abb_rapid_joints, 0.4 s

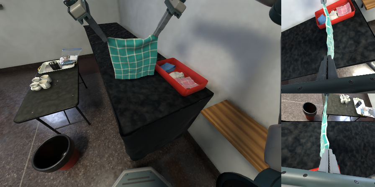R joints 124 28 -115 63 -43 74 114, 758 -158 350, 19 45 -87, 97 2 22, 2. L joints 121 34 -100 85 115 -71 -28, 705 118 349, 30 -38 -87, -95 -24 -22, 2. Torso joints 547. Base. Head -6 46. Camera 136 -8 523, 69 -7 -72, -10 -100 0
T_ROB_R: MoveAbsJ [123.9,28.4,-114.6,63.1,-42.9,73.9,114.3], vmax, fine, tool0;
T_ROB_R: g_MoveTo 1.9;
T_ROB_L: MoveAbsJ [121.5,34.0,-99.5,84.8,115.2,-71.5,-28.0], vmax, fine, tool0;
T_ROB_L: g_MoveTo 1.7;
Set_torso [546.7];
Set_base [0.0,0.0,0.0];
Set_head [-5.7,45.8];

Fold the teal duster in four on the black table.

T_ROB_R: MoveAbsJ [118.6,24.6,-112.4,51.1,-42.6,77.3,103.5], vmax, fine, tool0;
T_ROB_R: g_MoveTo 0.0;
T_ROB_L: MoveAbsJ [120.9,32.4,-101.5,85.2,110.0,-67.5,-21.1], vmax, fine, tool0;
T_ROB_L: g_MoveTo 0.0;
Set_base [-0.1,0.0,0.0];
